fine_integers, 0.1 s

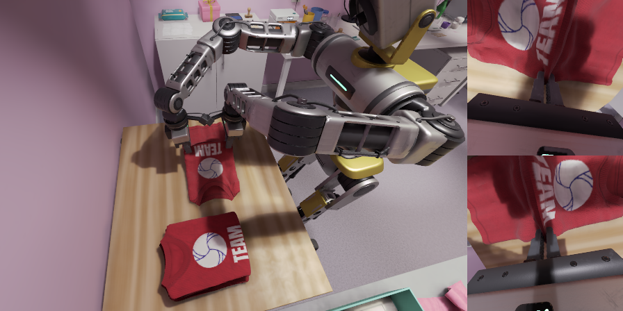R 520 -104 874, -14 0 -99, 6 100 -1, 7. L 378 -93 874, 9 -1 -100, -7 -100 0, 6. Base. Camera 532 403 1455, -21 -59 -78, -96 28 5
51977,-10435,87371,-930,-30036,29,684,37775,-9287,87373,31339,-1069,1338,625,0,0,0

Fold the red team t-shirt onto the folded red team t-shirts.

51973,-10384,89623,-948,-30018,27,486,37797,-9291,89574,31351,-1075,1329,494,-4,1,0
